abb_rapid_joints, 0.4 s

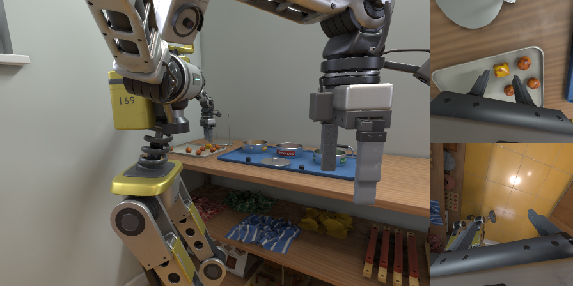R joints -16 117 8 107 112 -74 19, 376 -413 212, 0 0 -100, 0 -100 0, 110. L joints 45 123 -103 88 -53 44 -23, 50 660 61, 0 0 -100, 52 -85 0, 50. Torso joints 414. Base. Camera 239 -756 332, -10 97 -20, 99 10 -4
T_ROB_R: MoveAbsJ [-16.0,116.5,7.8,106.7,112.4,-74.1,19.1], vmax, fine, tool0;
T_ROB_R: g_MoveTo 110.0;
T_ROB_L: MoveAbsJ [44.5,123.4,-102.9,88.1,-53.0,43.7,-23.1], vmax, fine, tool0;
T_ROB_L: g_MoveTo 49.6;
Set_torso [413.5];
Set_base [0.0,0.0,0.0];

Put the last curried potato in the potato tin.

T_ROB_R: MoveAbsJ [-16.0,116.4,7.7,106.8,112.2,-74.0,19.1], vmax, fine, tool0;
T_ROB_L: MoveAbsJ [47.8,118.5,-108.7,85.3,-53.4,40.0,-26.8], vmax, fine, tool0;
T_ROB_L: g_MoveTo 45.6;
Set_torso [414.7];
Set_base [-0.3,-0.1,0.0];
